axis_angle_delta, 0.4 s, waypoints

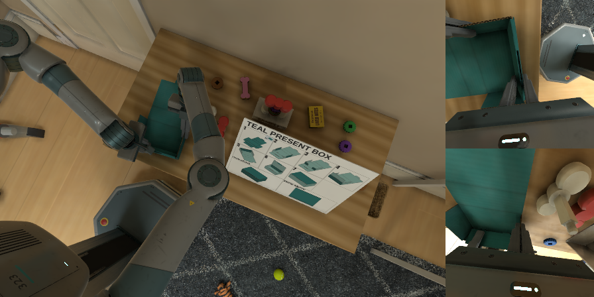R 560 -21 37, -52 -13 -85, 29 -96 -3, 2. L 432 77 31, 1 0 -100, -96 -29 -1, 18. Base. Camera 485 -264 1009, 11 9 -99, 57 -82 -1

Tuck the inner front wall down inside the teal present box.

right position: 0.0 -0.2 -0.3; rotation: -0.80 -0.50 -0.33 0.4; gripper: 0.0
left position: -0.1 0.0 -0.8; rotation: 0.03 1.00 0.00 0.6; gripper: 1.2
base: 0.0 0.0 0.0
